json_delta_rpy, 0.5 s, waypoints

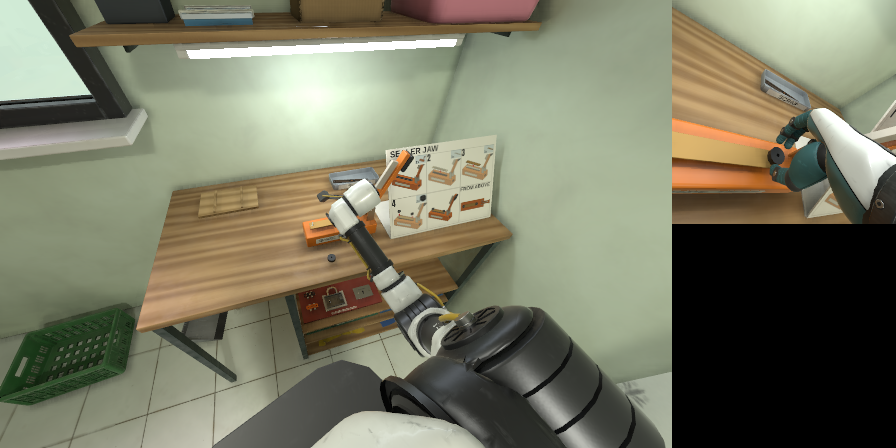R 517 -432 892, 11 -10 -99, 78 -61 15, 31, tips 15 24 124, 24 70 125, 6 70 125, -10 40 63, -22 39 56. Base. Head -34 45. Camera 75 -50 1449, 56 -39 -73, -56 -83 2

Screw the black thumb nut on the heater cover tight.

{"arm": {"position": {"x": 0.0, "y": 0.0, "z": -6.0}, "rotation": {"roll": 0.2, "pitch": -0.3, "yaw": 38.8}, "thumb": {"thumb_x": -0.9, "thumb_y": 0.5, "thumb_z": 0.0}, "index": {"index_x": 0.0, "index_y": -0.5, "index_z": 0.2}, "middle": {"middle_x": 0.0, "middle_y": -0.7, "middle_z": 0.0}, "ring": {"ring_x": 0.0, "ring_y": 0.0, "ring_z": 1.8}, "little": {"little_x": 0.7, "little_y": -0.1, "little_z": 3.3}}, "base": {"forward": -0.1, "left": 0.1, "turn_left": 0.0}, "head": {"pan": 0.1, "tilt": 0.1}}
